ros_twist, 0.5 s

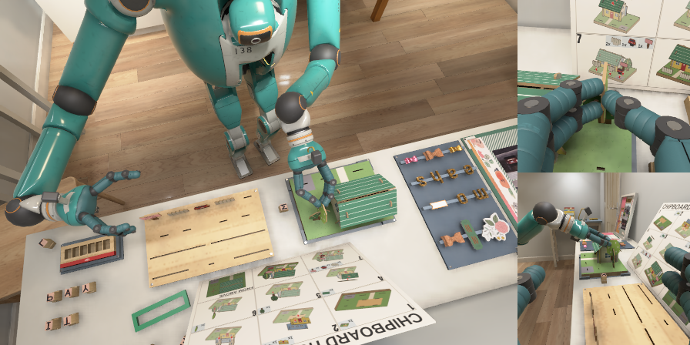R 396 -449 1006, 41 91 6, 91 -41 5, 104, tips 0 -61 146, 12 60 147, -12 60 147. L 581 -64 923, 87 -12 -48, -16 -99 -5, 0, tips 0 7 145, 12 -8 146, -12 -8 146. Base. Camera 657 -251 1524, -33 14 -93, 47 88 -3

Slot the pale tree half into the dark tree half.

right_twist: {linear: {x: 0.000, y: 0.000, z: 0.000}, angular: {x: 0.00, y: 0.00, z: 0.00}}
right_gripper: {position: 0.104}
right_thumb: {thumb_x: 0.000, thumb_y: 0.000, thumb_z: 0.000}
right_index: {index_x: 0.000, index_y: 0.000, index_z: 0.000}
right_middle: {middle_x: 0.000, middle_y: 0.000, middle_z: 0.000}
left_twist: {linear: {x: 0.007, y: -0.001, z: -0.058}, angular: {x: 0.00, y: 0.00, z: 0.00}}
left_gripper: {position: 0.000}
left_thumb: {thumb_x: 0.000, thumb_y: 0.000, thumb_z: 0.000}
left_index: {index_x: 0.000, index_y: 0.000, index_z: 0.000}
left_middle: {middle_x: 0.000, middle_y: 0.000, middle_z: 0.000}
cmd_vel: {linear: {x: 0.000, y: 0.000}, angular: {z: 0.000}}
